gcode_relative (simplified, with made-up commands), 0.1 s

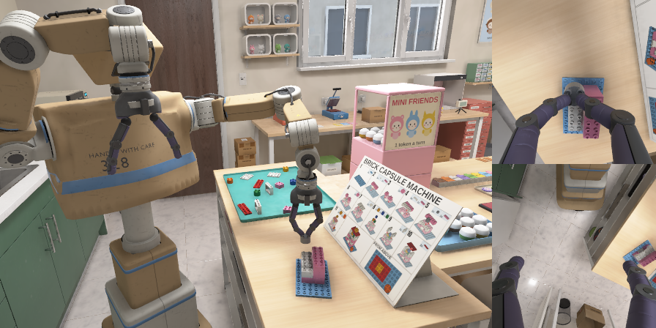R 342 -55 419, 0 0 -100, 0 100 0, 126, tips 0 -74 146, 0 74 147. L 424 367 110, 0 0 -100, 69 73 0, 6, tips 0 10 146, 0 -12 148. Base. Camera 1002 -282 629, -76 57 -33, 61 79 -4

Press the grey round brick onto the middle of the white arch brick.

T1 G91 G1 X0.4 Y-0.3 Z-0.1
T2 G91 G1 X10.2 Y-10.4 Z2.3 A-0.1 B-0.1 C-0.6 S0.0
